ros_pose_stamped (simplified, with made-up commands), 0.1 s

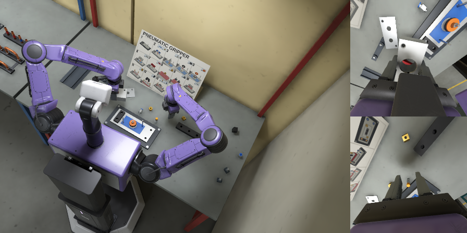R 440 -183 106, -1 1 -100, -73 -68 0, 38. L 393 112 144, 0 1 -100, -94 -35 0, 56. Base. Camera -320 -342 1547, 46 8 -88, 40 -91 13
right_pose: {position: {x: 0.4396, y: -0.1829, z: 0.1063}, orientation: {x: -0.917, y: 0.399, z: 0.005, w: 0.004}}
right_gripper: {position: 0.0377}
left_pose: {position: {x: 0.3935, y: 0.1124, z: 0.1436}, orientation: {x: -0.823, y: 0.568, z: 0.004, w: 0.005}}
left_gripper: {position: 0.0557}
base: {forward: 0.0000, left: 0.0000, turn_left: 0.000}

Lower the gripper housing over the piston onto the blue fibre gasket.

right_pose: {position: {x: 0.4807, y: -0.2394, z: 0.0792}, orientation: {x: -0.952, y: 0.305, z: 0.000, w: 0.003}}
left_pose: {position: {x: 0.3537, y: 0.0336, z: 0.1485}, orientation: {x: -0.733, y: 0.681, z: 0.002, w: 0.000}}
left_gripper: {position: 0.0455}
base: {forward: 0.0001, left: 0.0000, turn_left: -0.001}
